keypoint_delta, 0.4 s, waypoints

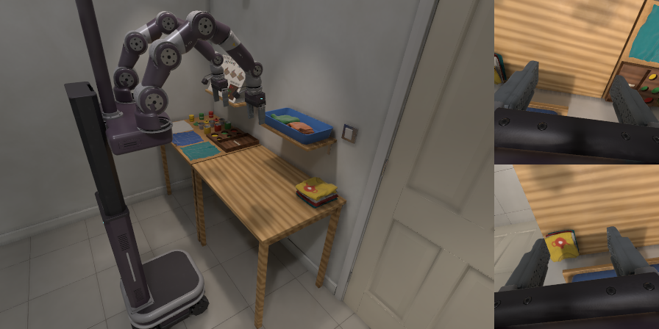R 51 450 1196, 10 99 6, -55 0 83, 76. L -132 458 1466, 9 100 5, -55 1 84, 94. Base. Camera 951, 1 50 86, 100 -2 0

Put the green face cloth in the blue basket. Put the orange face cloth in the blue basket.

R503501502499500498499500498 L503501501499500500499500500 B480501500
